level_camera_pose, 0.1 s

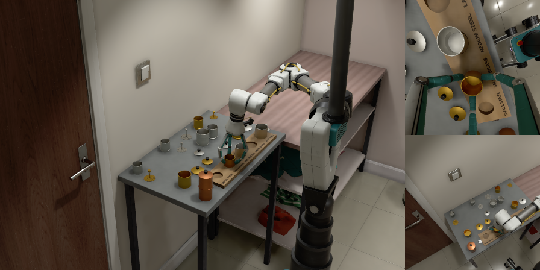R 122 1180 1803, -10 99 4, 8 5 -100, 46, tips 0 -29 198, 24 15 199, -25 15 199. Base. Camera 1223, 0 51 86, 100 0 0
R531795701490599504508505400046t500500500i500500500m500500500 B500500500

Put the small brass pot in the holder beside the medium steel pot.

R531795701490599504508505400056t500492500i508504500m493503500
